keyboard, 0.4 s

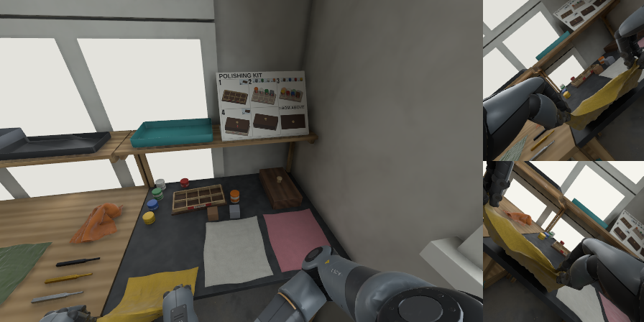R -171 586 210, -16 89 43, -30 -46 84, 0, tips 16 39 124, 24 52 125, 6 53 126, -13 47 121. L -366 556 160, 0 89 46, 0 46 -89, 0, tips 17 -40 123, 24 -51 125, 6 -49 126, -13 -47 121. Base. Head -25 32. Camera 720, 0 53 85, 100 0 0

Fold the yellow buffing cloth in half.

R> d1 f13 w6 k1 L> f13 w9 k1
